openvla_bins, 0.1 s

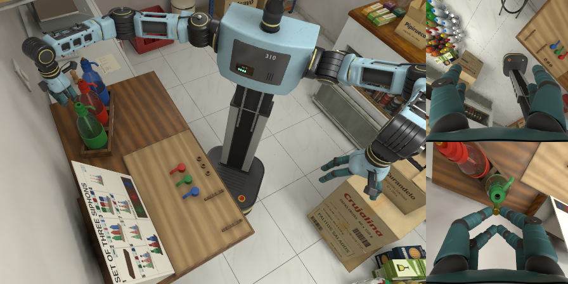R -533 -152 1025, -7 53 84, 81 52 -27, 7, tips 18 -13 131, 19 10 131, -19 5 131, -19 -6 131. L 361 106 746, -6 54 84, -94 -33 14, 112, tips 19 66 131, 19 -66 131, -19 -66 131, -19 66 131. Base. Camera 1165, 7 -54 -84

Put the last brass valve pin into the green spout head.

129 129 132 129 129 127 0 128 128 128 128 128 128 128 128 128 128 128 128 128 128 128 128 128 128 255 128 128 128 128 128 128 128 128 128 128 128 128 128 128 128
